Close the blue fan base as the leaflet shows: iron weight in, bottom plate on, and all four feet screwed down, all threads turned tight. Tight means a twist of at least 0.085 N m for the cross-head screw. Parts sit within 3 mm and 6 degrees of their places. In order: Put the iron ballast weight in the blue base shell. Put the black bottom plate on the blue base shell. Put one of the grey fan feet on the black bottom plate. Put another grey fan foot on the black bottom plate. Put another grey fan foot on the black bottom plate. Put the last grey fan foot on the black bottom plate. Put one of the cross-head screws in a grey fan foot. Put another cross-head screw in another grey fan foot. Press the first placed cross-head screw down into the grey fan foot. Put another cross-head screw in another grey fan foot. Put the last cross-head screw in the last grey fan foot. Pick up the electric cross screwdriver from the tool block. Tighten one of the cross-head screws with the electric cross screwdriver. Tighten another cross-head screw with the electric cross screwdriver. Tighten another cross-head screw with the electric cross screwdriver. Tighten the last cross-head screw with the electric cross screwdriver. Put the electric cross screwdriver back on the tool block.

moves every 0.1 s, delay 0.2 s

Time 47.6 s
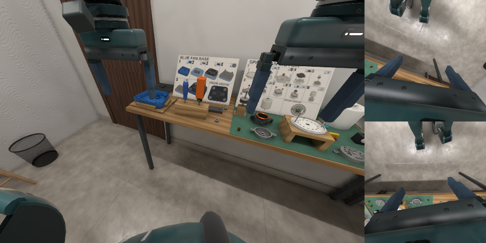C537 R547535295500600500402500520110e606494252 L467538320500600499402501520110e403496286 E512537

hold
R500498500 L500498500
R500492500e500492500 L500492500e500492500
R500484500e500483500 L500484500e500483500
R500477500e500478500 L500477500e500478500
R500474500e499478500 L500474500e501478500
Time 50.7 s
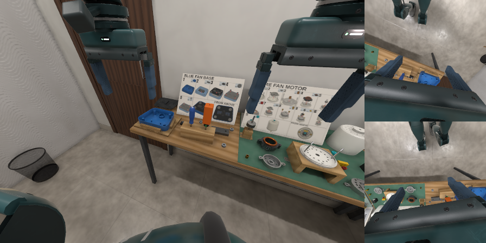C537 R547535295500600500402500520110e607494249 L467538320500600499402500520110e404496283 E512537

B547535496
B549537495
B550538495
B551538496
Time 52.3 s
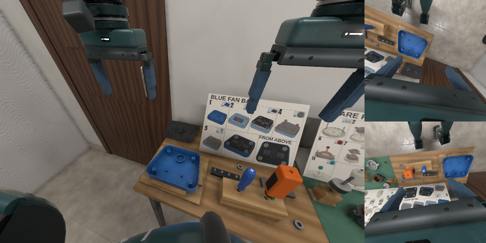C537 R547535295500600500402500520110e607494250 L468538320500600499402501520110e404496284 E512537

B515511499
B510507499
B504504499
hold
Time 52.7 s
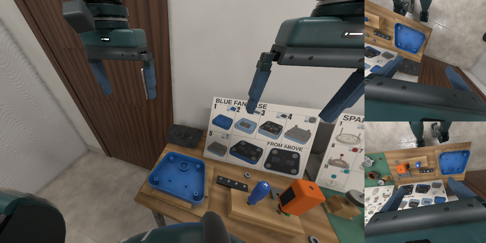C537 R547535295500600500402500520110e606494251 L468538320500600499402501520110e403496285 E512537

hold
hold
hold
hold
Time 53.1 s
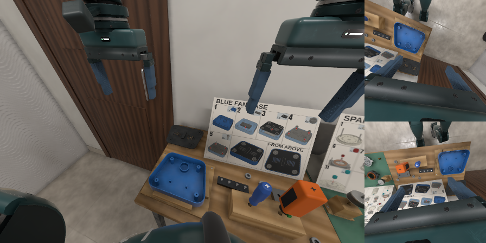C537 R547535295500600500402500520110e606494252 L467538320500600499402501520110e403496286 E512537

hold
hold
E488504
E461511
E429520
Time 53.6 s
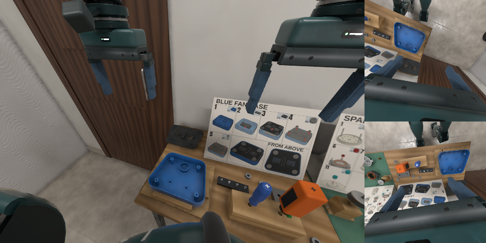C537 R546535295500600500402500520110e606494252 L467538320500600499402500520110e403496285 E512537

E404527
E400529
E415524
E447515
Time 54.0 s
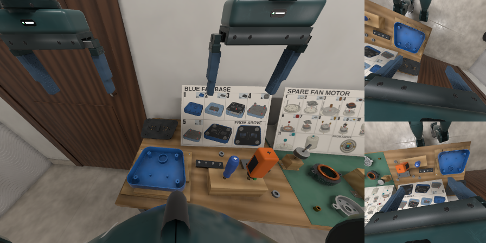C542 R525533306500600500400500490110e594492282 L442536307501600499400500490110e390494254 E495542

hold
hold
hold
hold
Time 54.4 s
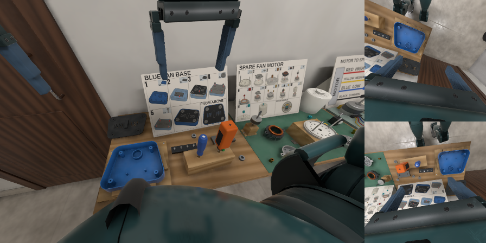C546 R506532310500600500406500467110e579491303 L425535291501600500406501467110e387493228 E481546

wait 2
R504507505500504500460 L500508510500501500460
R507515511500509500460 L500518520500501500460
R511523517500513500460 L500527530500502500460
R514528521500516500463 L499532537500502500460
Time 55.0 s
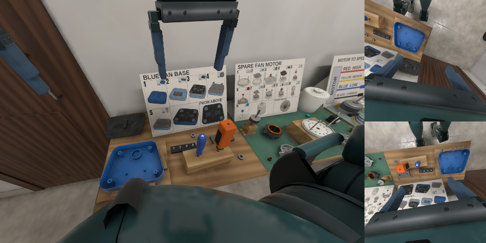C546 R506533311500600500405500469105e580491304 L425536292501600500406501467105e387493229 E481546

R515530522500517500500e514512503 L500535539500502500460e508506533
R515530522500518500500e513511502 L500535539501503500460e510507532
R515529522500518500500e512512503 L500534539501503501462
R515529521500517500500e511513503 L500534539501502500500
